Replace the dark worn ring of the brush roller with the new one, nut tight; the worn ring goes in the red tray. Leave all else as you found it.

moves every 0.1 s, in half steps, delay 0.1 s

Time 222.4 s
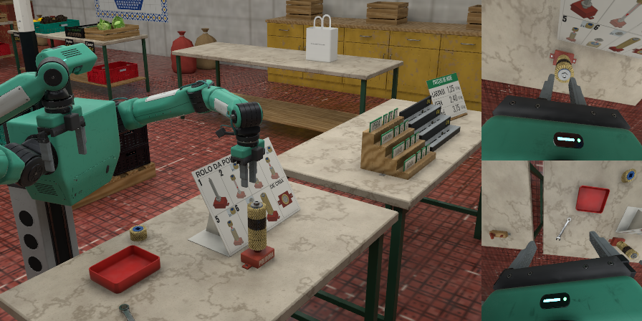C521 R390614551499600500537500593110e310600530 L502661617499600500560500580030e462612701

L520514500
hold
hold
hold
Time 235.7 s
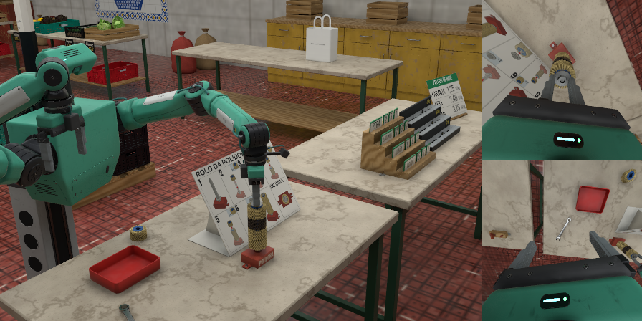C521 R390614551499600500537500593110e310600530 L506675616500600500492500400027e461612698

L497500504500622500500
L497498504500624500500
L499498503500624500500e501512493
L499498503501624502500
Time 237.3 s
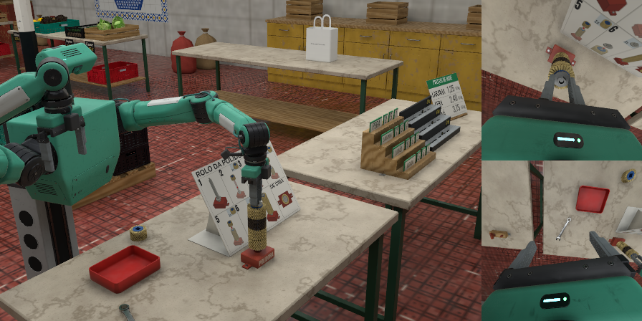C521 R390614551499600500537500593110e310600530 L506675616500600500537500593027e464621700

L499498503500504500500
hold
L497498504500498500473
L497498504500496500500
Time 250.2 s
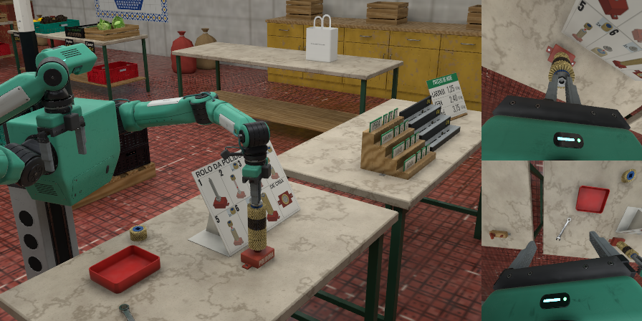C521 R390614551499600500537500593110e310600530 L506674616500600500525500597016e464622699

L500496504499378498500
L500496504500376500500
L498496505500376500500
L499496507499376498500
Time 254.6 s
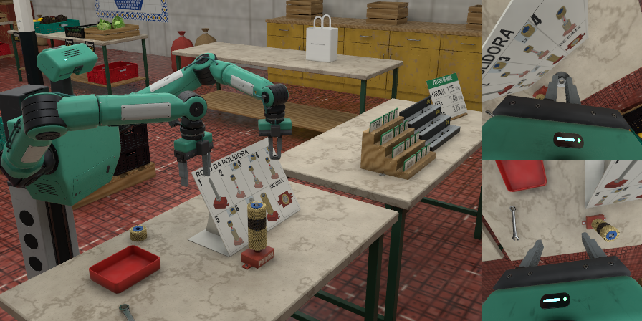C521 R466648594499600500561500579080e381585557 L523662680500600500600500502016e462598750

R593540552501510497500
R593538552501510497500
R593540552499510498500e585548584
R591538553499510498500e580552591
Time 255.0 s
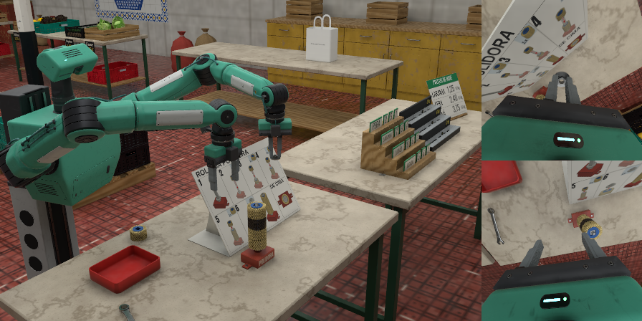C521 R486657605499600500567500574080e399592571 L523662680500600500600500502016e462598750

R585536549501510497500e574558592
R563528537501508497500
R541518523499506498500
R520504510
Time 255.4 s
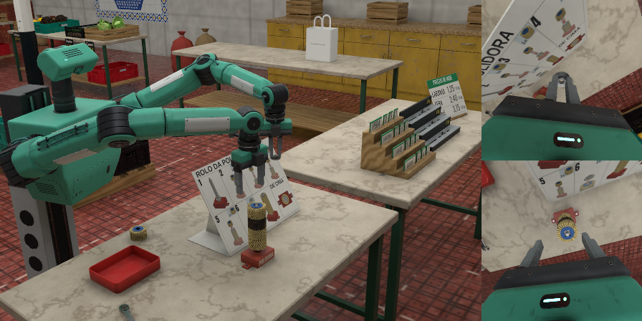C521 R503665616499600500572500570080e414602588 L523662680500600500600500502016e462598750

hold
hold
R496498497
hold
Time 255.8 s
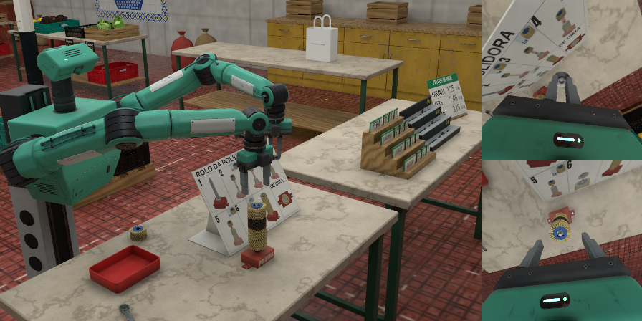C521 R506665617500600500573500569080e416605592 L523662680500600500600500502016e462597750

hold
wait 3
R495496498 L496496497
R494496496 L496496495
R494496496
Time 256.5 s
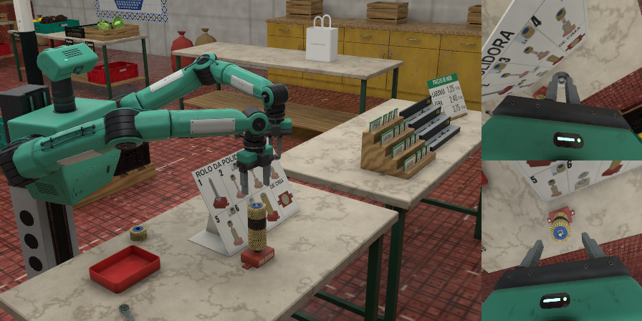C521 R506665617500600500573500569080e416605592 L523662680500600500600500502016e462598750

hold
hold
R496514497 L497498499
R497532493
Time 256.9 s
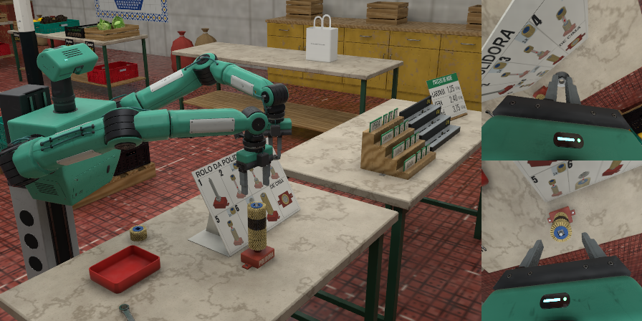C521 R506665617500600500573500569080e415604592 L523662679500600500600500502016e462597750

R497552488
R499562489
R499558494
R496548497
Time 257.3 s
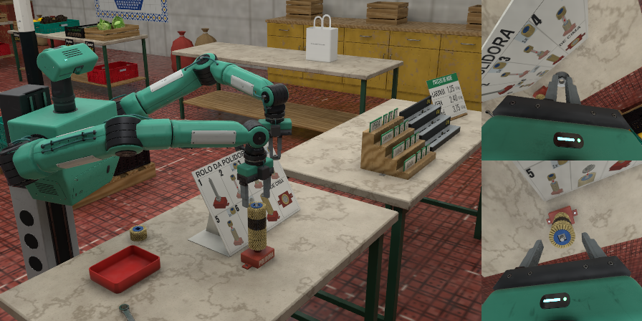C521 R506677615500600500572500569080e416609589 L523662679500600500600500502016e462598750

R496534500
R496526500
R497514499
hold
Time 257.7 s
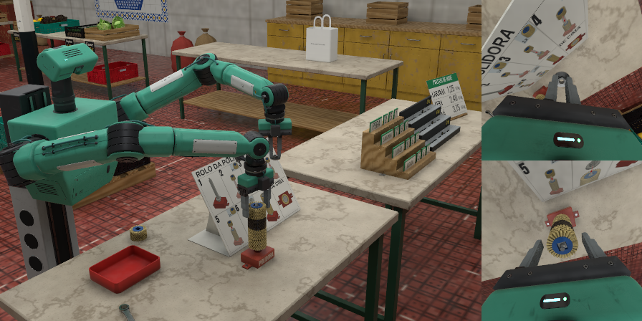C521 R506684615500600500572500569080e417613588 L523662679500600500600500502016e462597750

hold
R496498500502500499473
hold
R496498497500500500500
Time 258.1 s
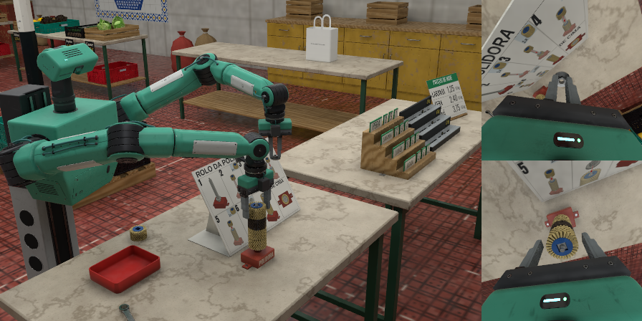C521 R506684615500600500572500569069e417613588 L523662679500600500600500502016e462598750

hold
hold
hold
R495478498500500500496
R495456498
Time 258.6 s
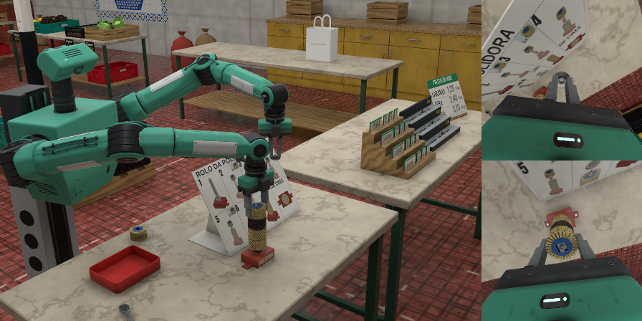C521 R506684615500600500572500569057e418613588 L523662679500600500600500502016e462598750

R495436498
R494430496e496474515
R490432489
R486444480
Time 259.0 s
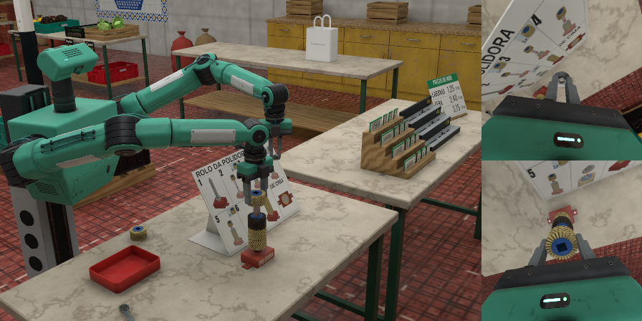C521 R506672614500600500573500569056e416608589 L523662679500600500600500502016e462597750

R478476457
R468508436
R460530419
R455540413
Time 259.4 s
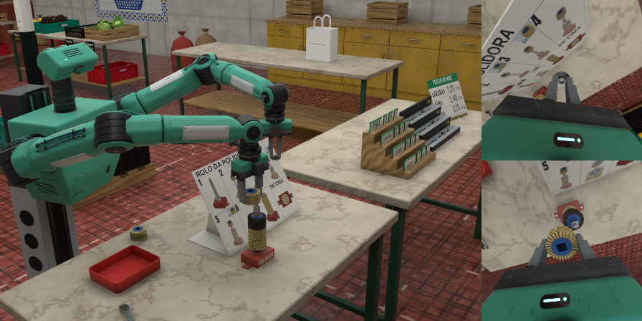C521 R502668607500600500572500569056e412604582 L523662679500600499600500502016e462597750

R455548413e467512434
R458556418e469516442
R463568431
R473584446
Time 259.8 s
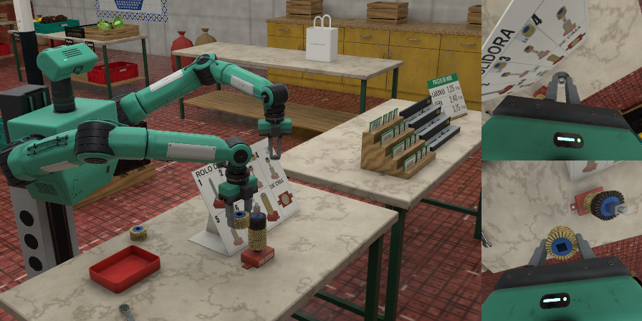C521 R493680587500600500572500569056e404605567 L523662679500600500600500502016e462597750

R483598468499500498500
R491604485
R496604495
R498598501500500500500e520572500
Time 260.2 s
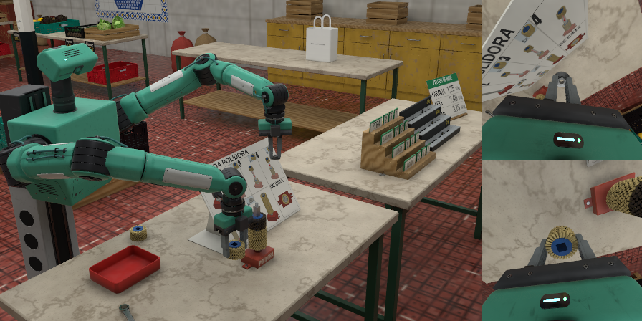C521 R490701581500600500572500569056e403614560 L523662679500600500600500502016e462597750

R498588501e519568502
R497574499
R498552501
R496534502
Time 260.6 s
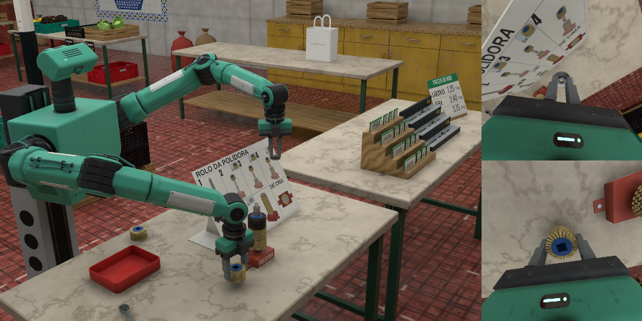C521 R490719581500600500572500569056e406626560 L523662679500600500600500502016e462597750

R498522501
R497516499
R497508499
hold
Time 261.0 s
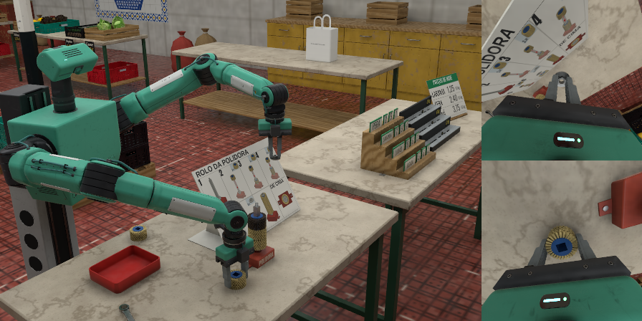C521 R490724581500600500572500569056e407630561 L523662679500600500600500502016e462597750

hold
R497500499500500500523 L497498499
R498496501
R498476501
R496450502
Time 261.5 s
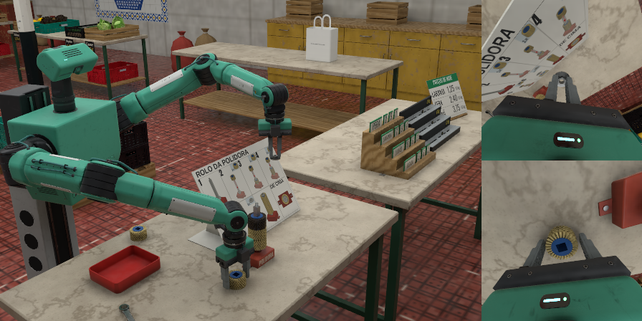C521 R490724581500600500572500569079e407630561 L523662679500600500600500502016e462598750

R496422500
R496402500
R498388501e490448502
R499386503e491444509
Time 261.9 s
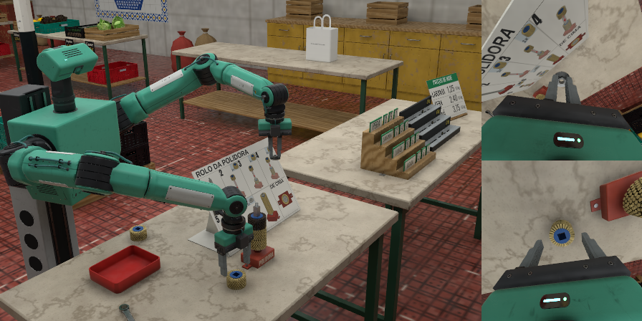C521 R489710581500600500572500569079e404622559 L523662679500600500600500502016e462597750

R504390514
R511394528
R520406548
R529418566
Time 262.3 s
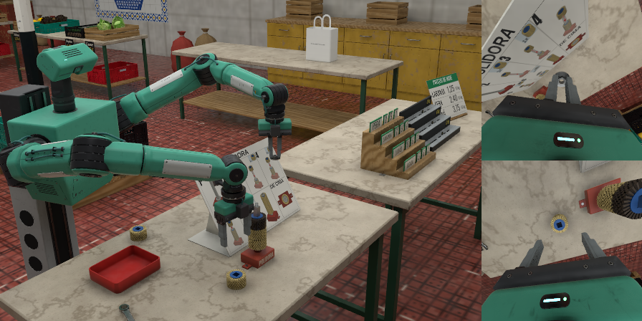C521 R491687584500600500572500569079e402611561 L523662679500600500600500502016e462597750

R534436583
R540446590
R540454590e546496589
R537460584
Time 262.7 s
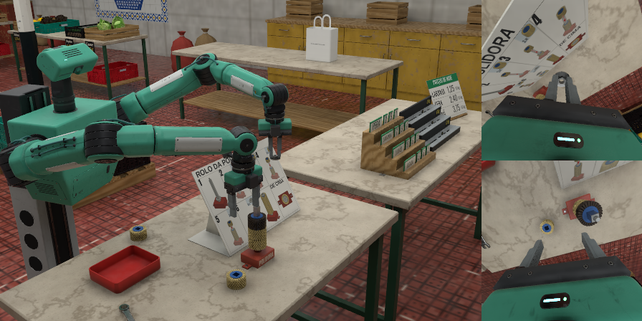C521 R499673600500600500572500569079e409607574 L523662679500600500600500502016e462597750

R529472566
R518492544
R509524520
R501554506
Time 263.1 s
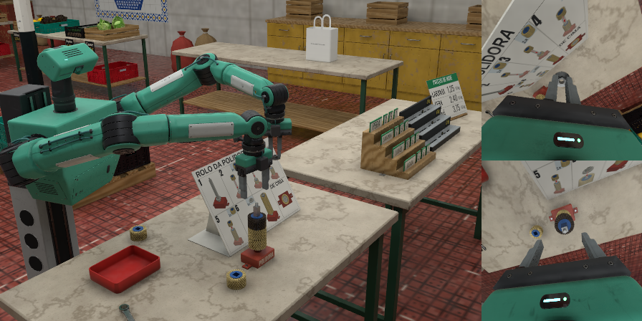C521 R506667614500600500573500569079e415607588 L523662679500600499600500502016e462597750

R498578501
R497582499
R497578499
R496566500
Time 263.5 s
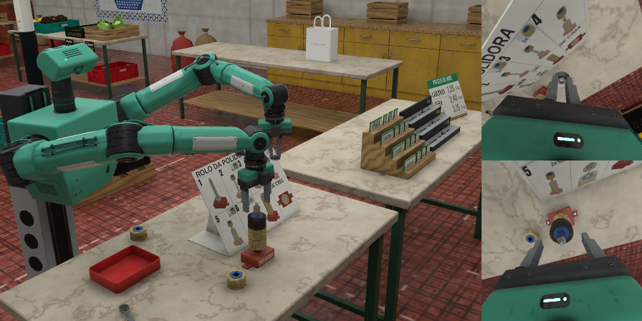C521 R506681615500600500572500569079e417614588 L523662679500600500600500502016e462597750

R495550498
R496536497
R497518499
hold
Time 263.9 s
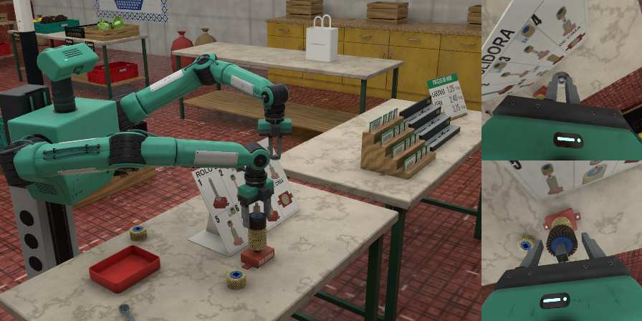C521 R506693615500600500572500569079e419620586 L523662679500600500600500502016e462597750

hold
R497498499500500500473
hold
hold
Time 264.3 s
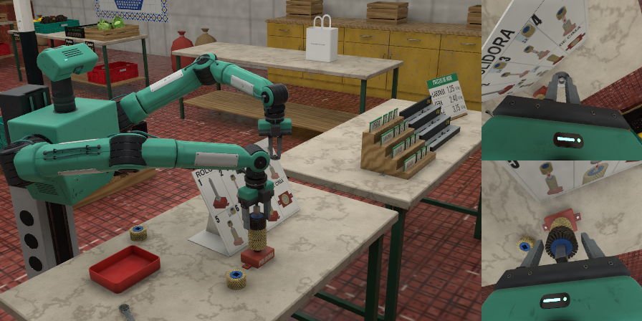C521 R506694615500600500572500569067e419620587 L523662679500600500600500502016e462597750

hold
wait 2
R495476498
R495454498e497478508
R496434500
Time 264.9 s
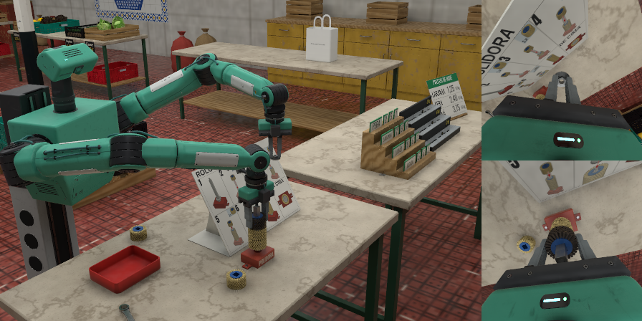C521 R506693615500600500572500569056e419620587 L523662679500600500600500502016e462598750

R496428500
R496424500
R495424498
R488428497
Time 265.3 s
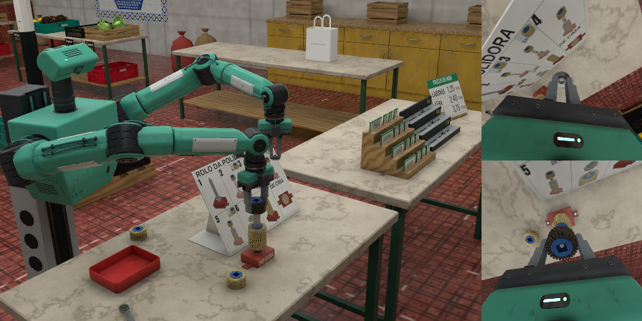C521 R506679615500600500573500569056e417612588 L523662679500600500600500502016e462597750

R476440496
R450468492
R423498487500498500500
R404522483e449468424
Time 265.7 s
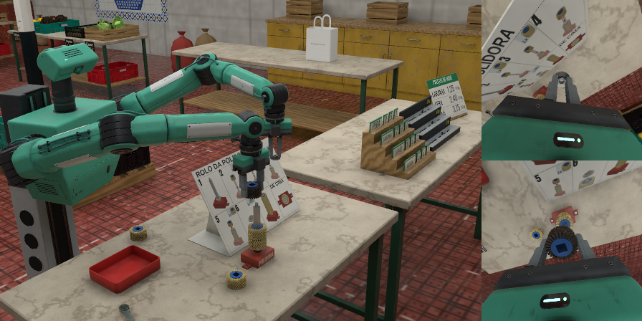C521 R502667615500600500572500569056e413605584 L523662679500600499600500502016e462597750

R394534481e446474426
R390540483e445482429
R392542482501498502500e446490432
R393540484e447492439
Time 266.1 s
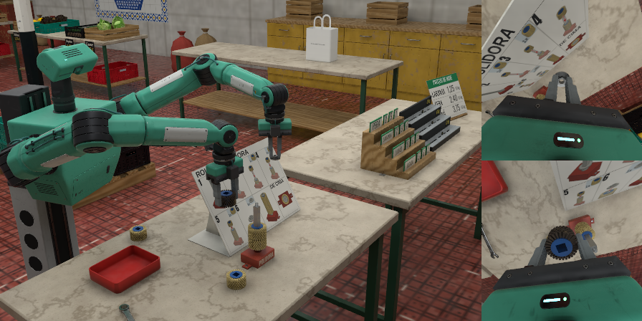C521 R481674611501600500572500570056e400598567 L523662679500600500600500502016e462598750

R392542482e447496443
R390540483500498500500e447498448
R390540483e449500451
R393540484e448502454
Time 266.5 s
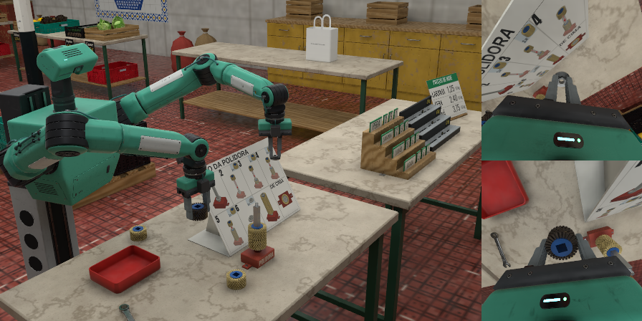C521 R459683608501600500571500571056e388596555 L523662679500600500600500502016e462598750

R393542484e449506457
R393540484501498502500e448512456
R393540484e448536445
R392540482e445546444
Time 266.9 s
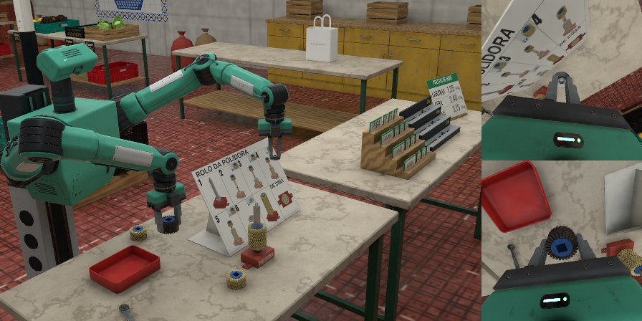C521 R437691604501600500570499571056e376596545 L523662679500600500600500502016e462598750

R392542482498498501500e442560441
R398538484e442560447
R403536486e438566447
R424528489e449550462
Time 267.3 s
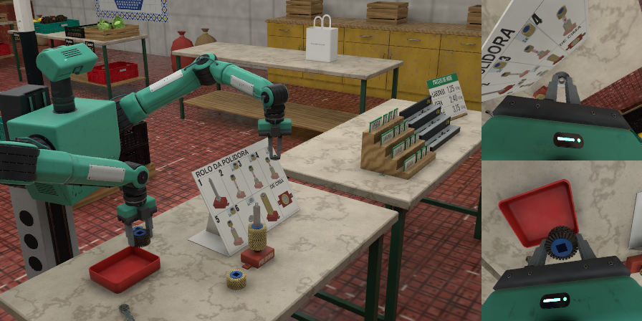C521 R414700601500600500569500572056e363607533 L523662679500600500600500502016e462598749

R447520491
R474508497
hold
hold
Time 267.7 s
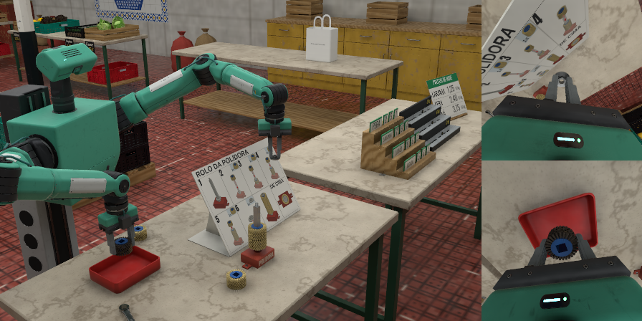C521 R403705599500600500569500572056e355614527 L523662679500600500600500502016e462598749

hold
R498498501
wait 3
R499500503
R500500504
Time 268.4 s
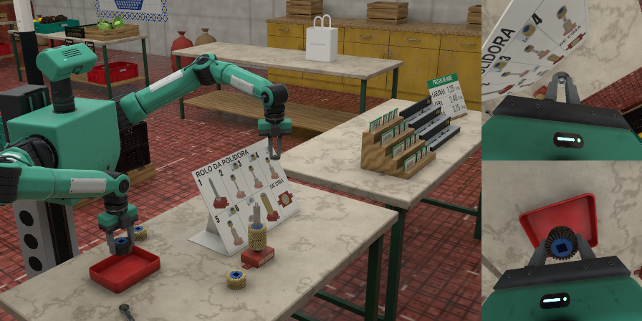C521 R403705599500600500569500572056e355614528 L523662679500600500600500502016e462598749

hold
hold
hold
R498520501
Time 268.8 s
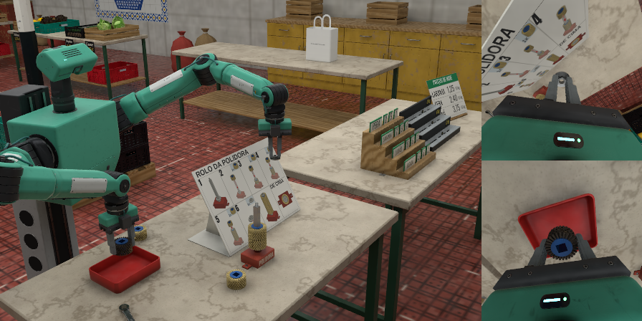C521 R403705599500600500569500572056e356614528 L523662679500600500600500502016e462598749

R500544500e515540493
R500564500e517562490
R498570501e519560493
R498556501e521538501
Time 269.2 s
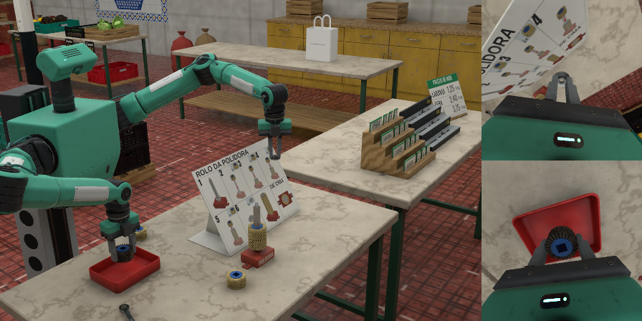C521 R403713599500600500569500572056e358621527 L523662679500600500600500502016e462598749

R499538503
R499524503
R496520502e500526496
R498510501
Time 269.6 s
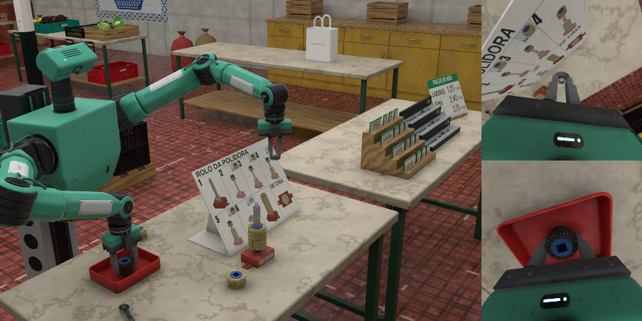C521 R403722599500600500569500572056e362628527 L523662679500600500600500502016e462598749

hold
hold
hold
R498506501500500500523
R498500501
